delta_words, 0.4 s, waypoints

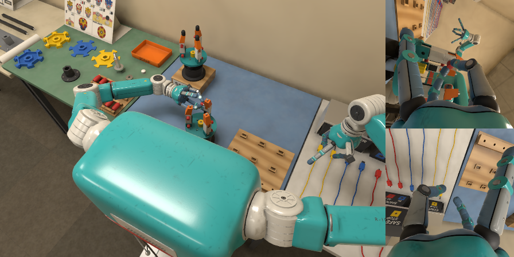R 435 707 394, -1 100 1, -48 -1 88, 24, tips 0 -18 123, 96 0 108, 0 19 124, -96 0 108. L 14 759 649, 84 -3 -54, 48 -41 78, 8, tips 0 11 123, 81 0 120, 0 -10 123, -79 0 121. Base. Camera 932, -2 82 57, 100 2 0

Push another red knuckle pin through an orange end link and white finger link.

R right 0 open 1t500500500i500500500m500500500r500500500 L right 10 near 6 tipaway 0 close 8t500491495i500500500m500513493r499500500 B500500500
